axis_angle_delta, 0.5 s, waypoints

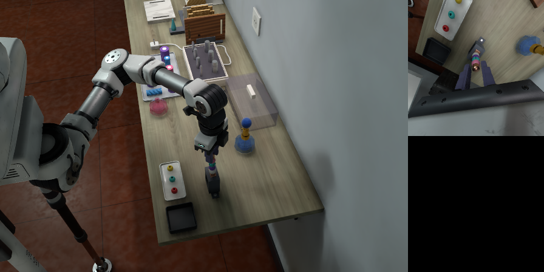R 662 16 161, 1 1 -100, 66 75 1, 24. Camera 521 -637 1020, 12 64 -76, 98 -21 -3

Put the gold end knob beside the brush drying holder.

position: 0.0 0.0 0.0; rotation: -0.50 -0.03 0.87 0.1; gripper: 1.2
